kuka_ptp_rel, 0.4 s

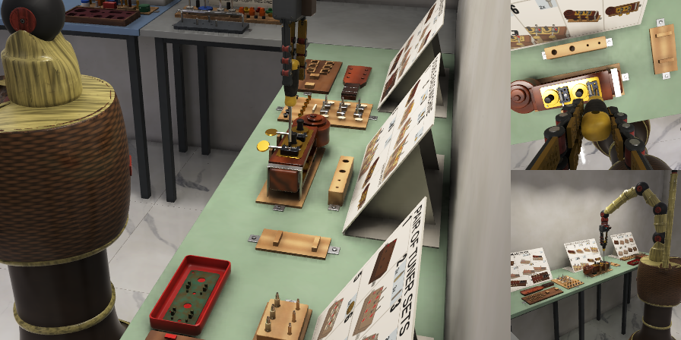R joints 15 5 30 92 -1 52 19, 555 -139 278, 1 -1 -100, -55 -83 0, 31. Torso joints 264. Camera 243 -1487 779, 15 87 -47, 98 -17 0

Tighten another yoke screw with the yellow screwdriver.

PTP_REL {A1 0.03, A2 0.22, A3 -0.08, A4 -0.22, A5 0.10, A6 0.63, A7 49.34}
GRIP(21.8)
